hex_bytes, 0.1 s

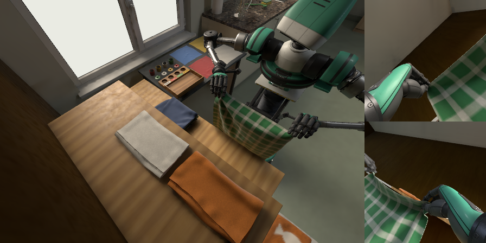R 153 565 547, -13 43 -90, -7 -90 -42, 0, tips 16 52 123, 22 63 126, 3 45 125, -13 47 121, -28 49 109. L 378 545 320, -73 0 -68, 14 98 -16, 0, tips 13 -49 122, 22 -52 126, 2 -51 127, -12 -47 122, -28 -49 109. Base. Camera 949, -5 81 58, 100 6 0

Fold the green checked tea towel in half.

800800800800800800FFF800800800800800800800800800800800800800800800800800800800800800FFF800800800800800800800800800800800800800800800800800800
